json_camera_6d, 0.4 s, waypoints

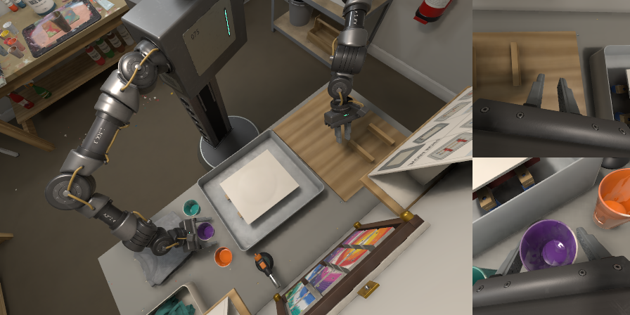R -103 297 861, 77 5 64, 27 88 -39, 84. L 406 -74 806, 31 79 53, -93 37 -1, 24. Base. Camera 915, -14 -37 -92
{"right": {"position": [-0.103, 0.297, 0.861], "rotation": [0.581, -0.470, -0.665, 0.266, 0.881, -0.391], "gripper": 0.084}, "left": {"position": [0.406, -0.074, 0.806], "rotation": [0.209, 0.487, -0.848, -0.927, 0.374, -0.014], "gripper": 0.024}, "base": [0.000, 0.000, 0.000]}

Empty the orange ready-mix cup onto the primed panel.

{"right": {"position": [-0.138, 0.295, 0.830], "rotation": [0.581, -0.470, -0.665, 0.265, 0.881, -0.391], "gripper": 0.084}, "left": {"position": [0.406, -0.074, 0.806], "rotation": [0.210, 0.487, -0.848, -0.927, 0.374, -0.014], "gripper": 0.024}, "base": [0.000, 0.000, 0.000]}
